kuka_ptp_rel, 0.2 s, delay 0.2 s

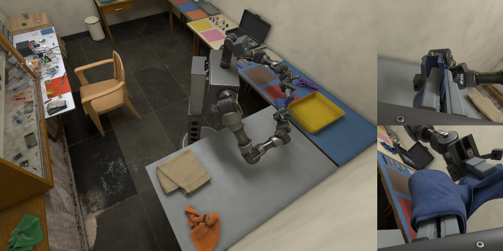R joints 30 28 -24 106 -51 19 172, 506 -52 1034, 11 99 7, 55 -12 82, 4. L joints 67 31 -71 96 -21 31 -92, 535 -34 1103, -11 -99 -1, -93 10 34, 4. Torso joints 732. Base. Camera -115 -977 2038, -3 56 -83, 100 7 1

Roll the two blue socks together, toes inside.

R: GRIP(3.9)
L: PTP_REL {A1 -0.30, A2 0.56, A3 -0.69, A4 1.14, A5 1.08, A6 -0.25, A7 -4.02}
L: GRIP(4.1)
